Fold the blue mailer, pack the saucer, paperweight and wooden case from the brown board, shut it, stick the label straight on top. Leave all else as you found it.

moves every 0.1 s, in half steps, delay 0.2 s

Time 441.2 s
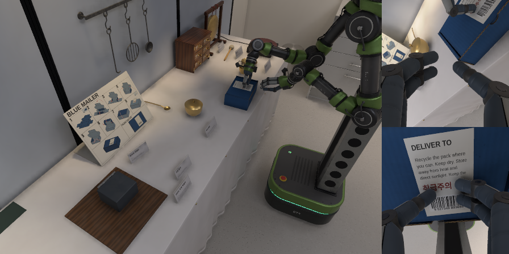C542 R587727602497600503541499591021t500481642i512519644m488520644e680682609 L603705561420550533559575529019t500519645i512482647m488482647e694681477

R525494491t500493503i500507502m500506502 L499490459514492495500
R516478495t500493503i500507502m500506502 L500496480507496498500
R512458501500500500500t500494502i500505501m500505501
R514440508502498504500t500494501i500505501m500505501 L501500498
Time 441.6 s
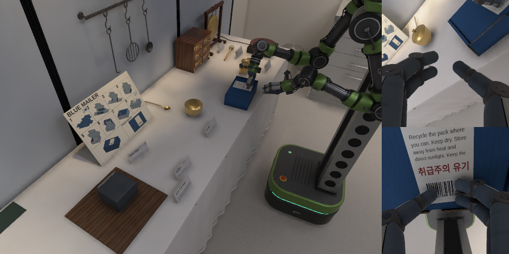C542 R592727600497600503540499591025t500479644i512522646m488522645e685684609 L603702550420550534561567543019t500519645i512482647m488482647e712675482

R533438523506498512500
R553442539510496520500
R574448552514494528500t500498500
R585450563516494532500m500501500
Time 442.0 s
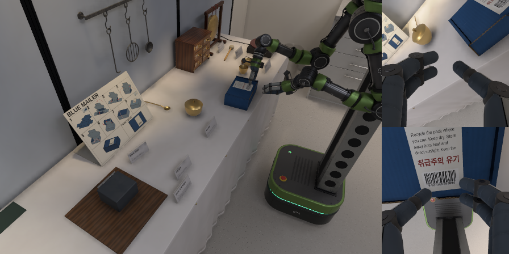C542 R596717603491599505540499592038t500472645i512527647m488527646e690685609 L603702549420550534561566544019t500519645i512482647m488482647e713674483

R591450568517494533500
R591448568519494535500
R590450567517492533500
R585452563517492533500
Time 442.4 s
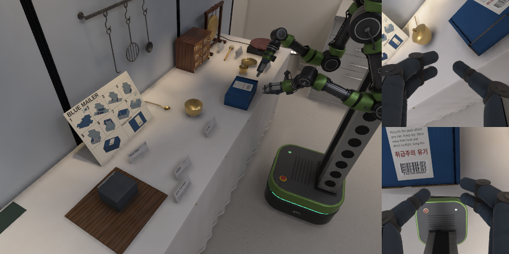C542 R610708614472595513536498593039t500471645i512527647m488528647e709689607 L603702549420550534561567544019t500519645i512482647m488482647e713674483

R569462551515494527500
R550472536511498519500
R530484520
hold
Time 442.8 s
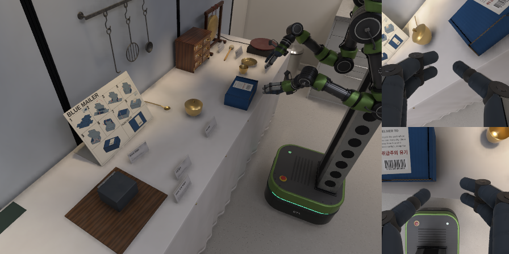C542 R621701623457588519533497594039t500471645i512527647m488528647e723688604 L603702549420550534561567544019t500519645i512482647m488482647e713674483

R503498502502500501500
hold
R500500500
hold
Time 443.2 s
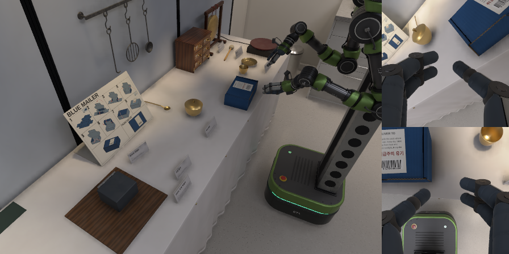C542 R623700625454587520533496594039t500471645i512527647m488528647e727688602 L603702549420550534561567544019t500519645i512482647m488482647e713674483

hold
hold
hold
hold
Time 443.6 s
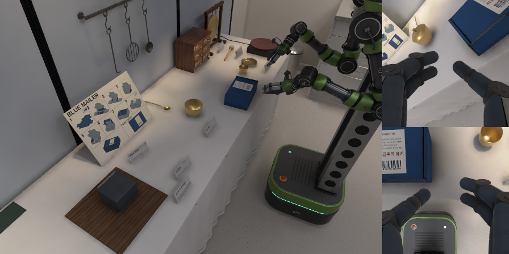C542 R623700625454587520533496594039t500471645i512527647m488528647e727688601 L603702549420550534561567544019t500519645i512482647m488482647e713674483

hold
hold
hold
hold
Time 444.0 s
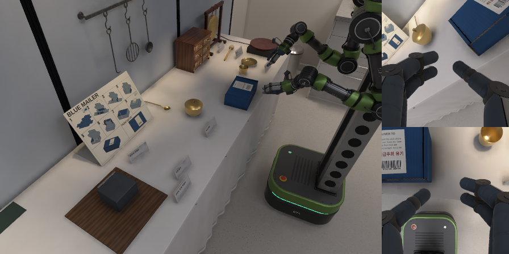C542 R623700625454587520533496594039t500471645i512527647m488528647e727688601 L603702549420550534561567544019t500519645i512482647m488482647e713674483

done
